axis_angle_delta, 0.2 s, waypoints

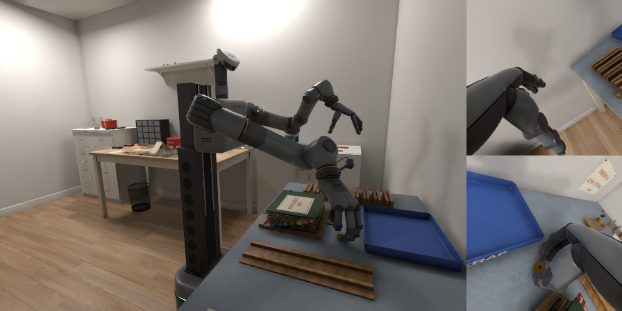R 637 -410 28, 0 1 -100, 56 -83 -1, 32, tips 17 22 124, 26 72 124, 6 71 124, -13 40 67. L 598 154 233, 0 0 -100, -100 0 0, 96, tips 17 13 122, 29 -106 123, 6 -107 125, -18 -107 121. Base. Camera 655 -1051 348, -46 87 -19, 89 46 -3

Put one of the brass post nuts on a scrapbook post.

right position: 0.0 0.0 -0.3; gripper: 3.3; thumb: 0.0 0.0 0.0; index: 0.0 0.0 0.0; middle: 0.0 0.0 0.0; ring: 0.0 0.0 0.0
left position: 0.0 0.0 0.0
base: 0.0 0.0 0.0
